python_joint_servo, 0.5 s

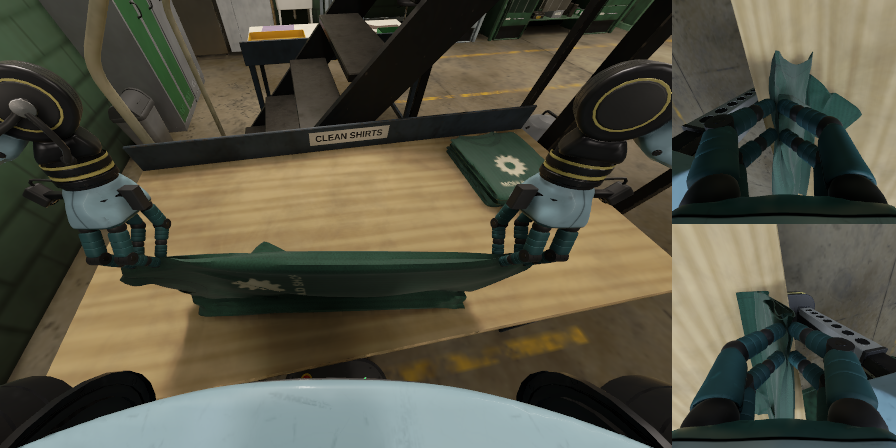R joints 116 79 -99 128 117 -110 -127, 299 -288 248, -27 0 -96, -96 -1 27, 1, tips 18 -6 131, 19 12 132, -19 12 132, -19 -6 131. L joints 114 82 -96 128 -64 112 51, 296 305 248, -27 0 -96, 96 1 -27, 0, tips 18 1 129, 19 -16 130, -19 -14 129, -19 2 127. Torso joints 682. Base. Head 0 54. Camera 125 0 572, 58 0 -81, 0 -100 0
right.servo_j([2.032, 1.380, -1.735, 2.239, 2.040, -1.911, -2.221])
right.gripper.move(0.001)
right.move_thumb(0.018, -0.006, 0.131)
right.move_index(0.019, 0.012, 0.132)
right.move_middle(-0.019, 0.012, 0.132)
right.move_ring(-0.019, -0.006, 0.131)
left.servo_j([1.986, 1.432, -1.683, 2.232, -1.121, 1.952, 0.890])
left.gripper.move(0.000)
left.move_thumb(0.018, 0.001, 0.129)
left.move_index(0.019, -0.016, 0.130)
left.move_middle(-0.019, -0.014, 0.129)
left.move_ring(-0.019, 0.002, 0.127)
torso.move(0.682)
base.move(0.000, 0.000, 0.000)
head.move(0.000, 0.949)

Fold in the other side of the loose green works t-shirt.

right.servo_j([1.985, 1.356, -1.766, 2.210, 1.981, -1.862, -2.251])
right.gripper.move(0.000)
right.move_thumb(0.018, 0.022, 0.113)
right.move_index(0.019, -0.028, 0.103)
right.move_middle(-0.019, -0.028, 0.103)
right.move_ring(-0.019, 0.032, 0.102)
left.servo_j([1.939, 1.428, -1.707, 2.222, -1.182, 1.902, 0.863])
left.move_thumb(0.018, -0.022, 0.114)
left.move_index(0.019, 0.021, 0.107)
left.move_middle(-0.019, 0.017, 0.109)
left.move_ring(-0.019, -0.025, 0.106)
head.move(-0.002, 0.948)
